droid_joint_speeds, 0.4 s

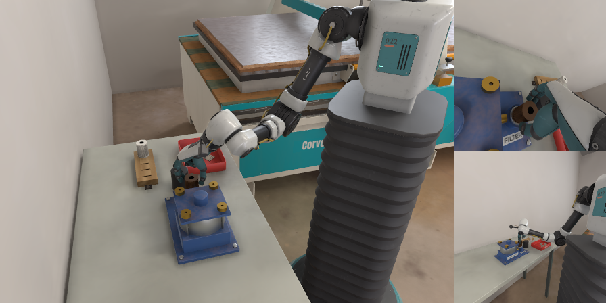R joints 10 20 96 -16 -98 74, 419 -449 105, 0 0 -100, 17 -98 0, 49, tips 15 16 124, 24 79 125, 6 79 125, -10 40 66, -21 39 60. Torso joints 457. Base. Camera 1114 103 754, -72 -44 -53, -52 86 -1

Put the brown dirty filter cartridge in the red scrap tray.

[-0.01, -0.01, -0.03, -0.01, 0.04, 0.01, 0.67, 0.001, 0.033, -0.005, -0.004, -0.024, -0.003, 0.001, -0.023, -0.002, 0.000, 0.000, -0.003, -0.001, 0.000, -0.003, 0.000, 0.000, 0.000, 0.000]
